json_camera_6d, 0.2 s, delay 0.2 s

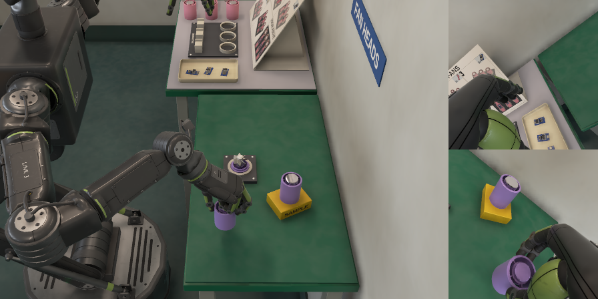R 3 131 1112, 0 73 69, 100 2 -2, 42, tips 15 17 124, 23 73 125, 5 74 125, -10 40 60, -21 39 54. L -100 -402 1418, 0 73 68, -100 2 -2, 96, tips 15 12 123, 21 -106 124, 4 -106 125, -13 -107 122, -28 -104 102. Camera 952, 0 -73 -69
{"right": {"position": [0.003, 0.131, 1.112], "rotation": [0.027, -0.686, 0.727, 1.000, 0.018, -0.020], "gripper": 0.042, "thumb": [0.015, 0.017, 0.124], "index": [0.023, 0.073, 0.125], "middle": [0.005, 0.074, 0.125], "ring": [-0.010, 0.040, 0.060], "little": [-0.021, 0.039, 0.054]}, "left": {"position": [-0.100, -0.402, 1.418], "rotation": [0.030, 0.684, -0.729, -1.000, 0.023, -0.020], "gripper": 0.096, "thumb": [0.015, 0.012, 0.123], "index": [0.021, -0.106, 0.124], "middle": [0.004, -0.106, 0.125], "ring": [-0.013, -0.107, 0.122], "little": [-0.028, -0.104, 0.102]}}

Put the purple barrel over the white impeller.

{"right": {"position": [0.021, 0.058, 1.160], "rotation": [0.027, -0.684, 0.729, 1.000, 0.019, -0.019], "gripper": 0.027, "thumb": [0.017, 0.052, 0.114], "index": [0.022, 0.056, 0.121], "middle": [0.005, 0.058, 0.120], "ring": [-0.010, 0.041, 0.058], "little": [-0.021, 0.040, 0.052]}, "left": {"position": [-0.099, -0.402, 1.419], "rotation": [0.031, 0.683, -0.730, -1.000, 0.022, -0.021], "gripper": 0.096, "thumb": [0.015, 0.012, 0.123], "index": [0.021, -0.106, 0.124], "middle": [0.004, -0.106, 0.125], "ring": [-0.013, -0.107, 0.122], "little": [-0.028, -0.104, 0.102]}}
